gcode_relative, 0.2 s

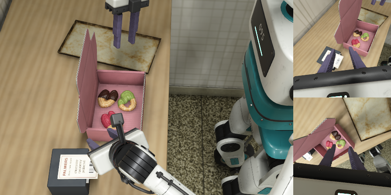R 506 -160 203, 11 28 -95, -79 -56 -26, 46. L 557 198 222, 39 -60 -70, -85 -52 -2, 49. Base. Camera 443 661 1094, -1 -56 -83, -100 1 0

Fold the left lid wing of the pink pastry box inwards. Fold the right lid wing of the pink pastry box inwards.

T1 G91 G1 X9.1 Y-17.2 Z10.9 A5.9 B5.6 C-7.7 S43.4
T2 G91 G1 X5.4 Y-5.9 Z4.6 A1.2 B0.6 C-8.1 S47.0
